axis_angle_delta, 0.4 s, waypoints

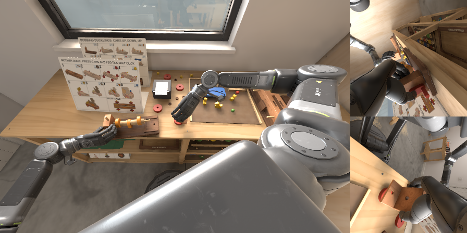R 366 -225 104, 51 24 -83, -63 75 -18, 60, tips 15 11 124, 22 91 125, 3 81 125, -12 80 121, -27 82 109. L 467 137 62, 74 -60 -31, 65 75 9, 38, tips 14 -20 125, 20 -73 125, 4 -73 125, -13 -74 122, -28 -76 109. Base. Head -27 55. Camera 64 -33 603, 49 -26 -83, -46 -89 1

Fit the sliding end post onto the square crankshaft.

right position: 3.0 10.1 -3.9; rotation: -0.01 0.00 1.00 23.7; gripper: 4.5; thumb: 0.3 2.8 -0.5; index: -0.2 -2.4 -0.2; middle: 0.1 -0.4 -0.1; ring: 0.0 0.0 0.0; little: 0.0 0.0 0.0
left position: 0.1 0.0 0.0; rotation: 0.46 -0.52 -0.73 0.5; gripper: 2.4; thumb: 0.1 -2.4 -0.6; index: 0.0 2.3 -0.6; middle: 0.0 0.0 0.0; ring: 0.0 0.0 0.0; little: 0.0 0.0 0.0
base: 0.0 0.0 0.0
head: -0.1 0.0
